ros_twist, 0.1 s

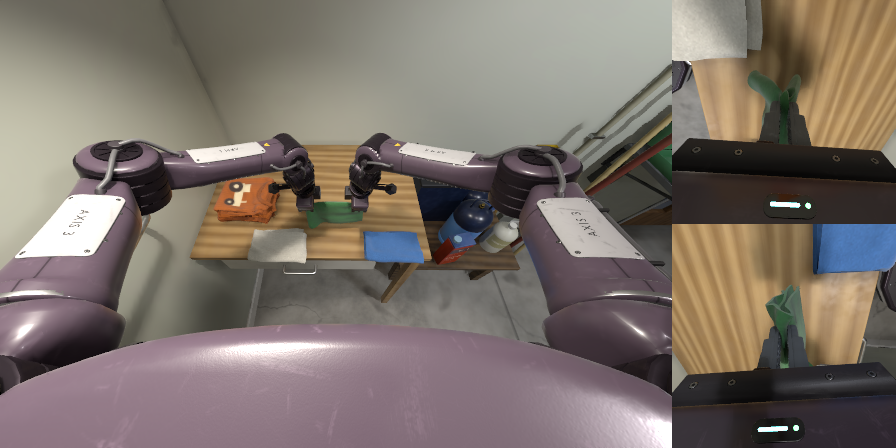R 595 -68 607, 26 3 -96, -97 1 -26, 8. L 598 90 605, 26 -4 -97, 97 0 26, 8. Base. Head 0 58. Camera 128 0 1234, 53 0 -85, 0 -100 0

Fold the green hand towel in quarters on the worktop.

right_twist: {linear: {x: 0.044, y: 0.003, z: -0.031}, angular: {x: 0.00, y: -0.15, z: -0.06}}
right_gripper: {position: 0.004}
left_twist: {linear: {x: 0.043, y: 0.000, z: -0.021}, angular: {x: -0.01, y: -0.14, z: -0.07}}
left_gripper: {position: 0.005}
cmd_vel: {linear: {x: 0.000, y: 0.000}, angular: {z: 0.00}}
head: {pan: 0.00, tilt: 0.00}
